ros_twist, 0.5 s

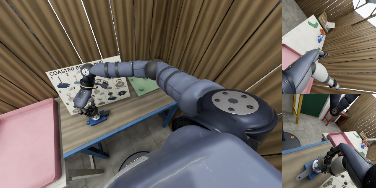R 496 26 984, -2 4 -100, -43 90 4, 22, tips 15 26 125, 24 62 126, 6 64 125, -10 40 66, -21 39 59. L 477 443 1339, 100 1 7, -2 -92 40, 96, tips 15 12 123, 21 -106 124, 4 -106 125, -13 -107 122, -28 -104 102. Base. Head -36 55. Camera 109 -43 1518, 47 -34 -82, -59 -80 0

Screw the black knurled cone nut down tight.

right_twist: {linear: {x: 0.000, y: 0.000, z: 0.000}, angular: {x: 0.00, y: 0.00, z: 0.00}}
right_gripper: {position: 0.003}
right_thumb: {thumb_x: 0.003, thumb_y: 0.035, thumb_z: -0.010}
right_index: {index_x: -0.004, index_y: -0.017, index_z: -0.006}
right_middle: {middle_x: 0.000, middle_y: -0.016, middle_z: -0.007}
right_ring: {ring_x: 0.000, ring_y: 0.001, ring_z: -0.005}
right_little: {little_x: 0.000, little_y: 0.001, little_z: -0.004}
left_twist: {linear: {x: 0.000, y: 0.000, z: 0.000}, angular: {x: 0.00, y: 0.00, z: 0.00}}
left_gripper: {position: 0.096}
left_thumb: {thumb_x: 0.000, thumb_y: 0.000, thumb_z: 0.000}
left_index: {index_x: 0.000, index_y: 0.000, index_z: 0.000}
left_middle: {middle_x: 0.000, middle_y: 0.000, middle_z: 0.000}
left_ring: {ring_x: 0.000, ring_y: 0.000, ring_z: 0.000}
left_little: {little_x: 0.000, little_y: 0.000, little_z: 0.000}
cmd_vel: {linear: {x: 0.000, y: 0.000}, angular: {z: 0.000}}
head: {pan: 0.00, tilt: 0.00}
